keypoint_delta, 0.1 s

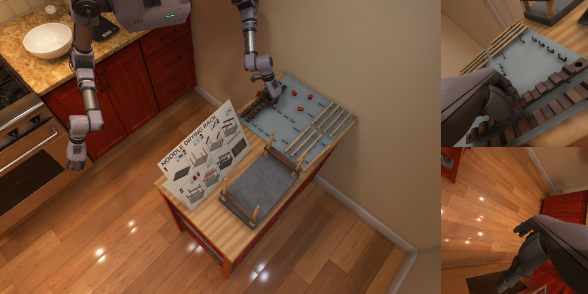R -665 1158 632, -55 79 25, 17 41 -90, 96, tips 15 -12 123, 26 105 124, 5 106 125, -16 106 122, -40 102 103. L 255 1161 971, -12 99 12, -71 -17 68, 16, tips 15 -31 125, 22 -62 126, 5 -62 125, -11 -40 65, -27 -37 59. Base. Camera 1204, 0 86 51, 100 0 0

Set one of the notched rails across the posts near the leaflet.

R500500500 L500491500511503489489497511t503472488i499515495m500514494r500500497l500500498 B500500500
